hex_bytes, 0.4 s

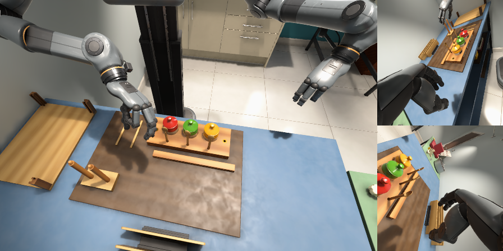R -146 427 272, -12 83 -54, 88 -17 -45, 66, tips 17 9 123, 28 92 125, 6 91 125, -13 40 66. L 385 442 414, 1 100 0, 73 -1 69, 32, tips 17 -23 123, 26 -71 124, 6 -71 124, -13 -40 66. Base. Camera 631, 0 83 55, 100 0 0

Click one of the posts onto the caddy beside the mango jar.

4E9668944901B0496B93880B83A7FE7F776780080077A800800800800800800800800800800AB3800800800800800800800800800800800800800800800
